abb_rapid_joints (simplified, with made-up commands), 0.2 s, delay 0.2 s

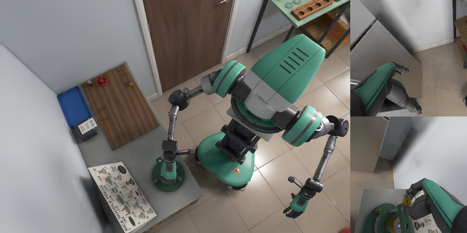R joints 46 36 -35 98 55 -79 2, 540 -144 321, 0 -1 -100, 82 57 0, 20, tips 15 29 124, 23 63 126, 6 65 125, -10 43 56, -22 42 51. L joints -57 26 36 126 44 -46 0, 227 444 119, -2 -1 -100, -98 -18 2, 96, tips 15 12 123, 21 -101 126, 4 -106 126, -13 -107 122, -28 -104 102. Torso joints 438. Base. Camera 646 48 1609, -27 -29 -92, -64 77 -5
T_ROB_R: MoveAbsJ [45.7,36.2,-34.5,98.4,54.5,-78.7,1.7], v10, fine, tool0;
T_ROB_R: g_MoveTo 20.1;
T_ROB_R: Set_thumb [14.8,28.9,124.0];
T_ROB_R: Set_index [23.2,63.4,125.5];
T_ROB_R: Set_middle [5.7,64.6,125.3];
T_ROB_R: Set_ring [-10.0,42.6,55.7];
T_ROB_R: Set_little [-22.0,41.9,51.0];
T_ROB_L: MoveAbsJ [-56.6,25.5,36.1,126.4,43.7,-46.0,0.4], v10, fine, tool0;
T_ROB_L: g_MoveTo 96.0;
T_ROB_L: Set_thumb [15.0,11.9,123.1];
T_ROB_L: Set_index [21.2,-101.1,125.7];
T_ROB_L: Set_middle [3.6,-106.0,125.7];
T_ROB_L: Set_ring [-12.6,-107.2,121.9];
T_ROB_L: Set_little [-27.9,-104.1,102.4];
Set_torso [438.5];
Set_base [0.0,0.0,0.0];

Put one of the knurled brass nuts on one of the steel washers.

T_ROB_R: MoveAbsJ [45.9,35.9,-34.7,98.2,54.3,-78.8,1.9], v20, fine, tool0;
T_ROB_R: g_MoveTo 4.6;
T_ROB_R: Set_thumb [15.7,38.6,121.4];
T_ROB_R: Set_index [22.6,59.2,124.5];
T_ROB_R: Set_middle [5.6,59.5,123.4];
T_ROB_R: Set_ring [-10.3,42.4,55.8];
T_ROB_R: Set_little [-21.6,41.9,51.0];
T_ROB_L: MoveAbsJ [-56.5,25.7,36.1,126.0,43.9,-45.9,0.3], v20, fine, tool0;
T_ROB_L: Set_thumb [15.0,12.0,123.5];
T_ROB_L: Set_index [21.3,-104.9,124.7];
T_ROB_L: Set_middle [3.7,-106.2,125.7];
T_ROB_L: Set_little [-27.8,-104.4,102.5];
Set_base [0.3,0.2,0.0];
